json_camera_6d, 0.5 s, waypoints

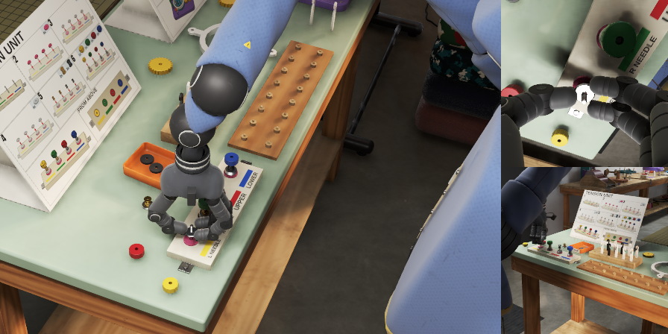R -109 121 1555, -6 72 69, 100 3 5, 11, tips 0 -19 158, 15 14 160, -15 14 160. Base. Camera 2071, 6 -72 -69
{"arm": {"position": [-0.109, 0.121, 1.555], "rotation": [-0.021, -0.692, 0.721, 0.998, 0.025, 0.054], "gripper": 0.011, "thumb": [0.000, -0.019, 0.158], "index": [0.015, 0.014, 0.160], "middle": [-0.015, 0.014, 0.160]}, "base": [0.000, 0.000, 0.000]}

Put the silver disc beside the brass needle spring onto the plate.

{"arm": {"position": [-0.110, 0.129, 1.564], "rotation": [-0.021, -0.692, 0.722, 0.998, 0.026, 0.055], "gripper": 0.000, "thumb": [0.000, -0.014, 0.155], "index": [0.015, 0.010, 0.158], "middle": [-0.015, 0.010, 0.158]}, "base": [0.000, 0.000, 0.000]}
